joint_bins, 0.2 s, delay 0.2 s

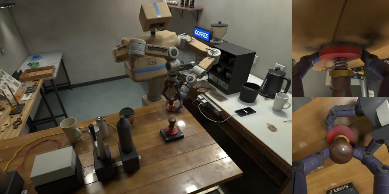R joints 114 2 -110 92 -70 23 130, 375 -81 1196, 0 -1 -100, 64 77 -1, 33, tips 0 -24 145, 0 26 146. L joints 79 16 -102 95 -28 -3 -14, 376 -79 1117, 6 -74 -67, 100 8 0, 60, tips 0 39 145, 0 -38 146. Torso joints 726. Base. Camera 1134 -642 1829, -75 37 -55, 47 88 -5

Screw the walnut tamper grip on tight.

125 129 132 127 123 126 151 37 128 128 128 128 128 128 128 128 128 128 128 128 128 92 128 128 128 128 128 128 128 128 128 128
